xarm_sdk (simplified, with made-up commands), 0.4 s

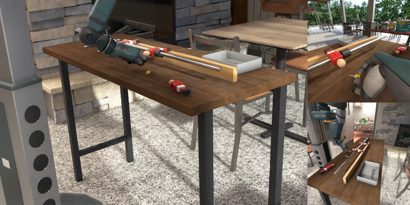R 372 -192 26, 66 12 -74, 20 -98 2, 1, tips 17 35 106, 19 58 107, 7 45 65. Base. Camera -785 -1286 442, 70 62 -34, 65 -76 -6
arm.set_servo_cartesian([371.7, -192.3, 25.6, 178.7, -42.1, 12.3])
arm.set_gripper_position(13)
arm.move_thumb(17.4, 34.6, 105.9)
arm.move_index(18.6, 57.6, 106.8)
arm.move_middle(6.6, 44.6, 64.6)
base.move(0.0, 0.0, 0.0)

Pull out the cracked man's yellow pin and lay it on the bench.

arm.set_servo_cartesian([369.0, -195.7, -3.0, 179.7, -42.9, 10.0])
arm.set_gripper_position(0)
arm.move_thumb(17.4, 36.9, 105.1)
arm.move_index(18.7, 55.7, 106.0)
arm.move_middle(6.6, 44.6, 63.6)
base.move(-0.1, 0.0, 0.0)
